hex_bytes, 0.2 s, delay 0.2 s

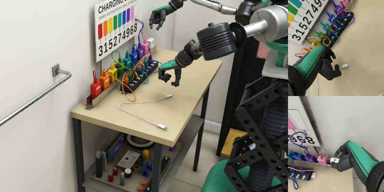R 79 586 1762, -28 82 -50, -84 5 54, 12, tips 15 27 125, 15 66 126, 7 43 74, -10 40 66, -22 39 60. L 131 685 1298, -7 100 -5, 72 2 -69, 12, tips 17 -28 106, 18 -66 108, 6 -43 74, -10 -41 66, -21 -39 60. Base. Camera 744, 2 50 87, 100 -4 0

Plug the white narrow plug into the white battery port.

800800800800800800E0A80080080080080080080080080080080080080080080080480A833800800800DF9800800800800800800800800800800800800800800800800800800
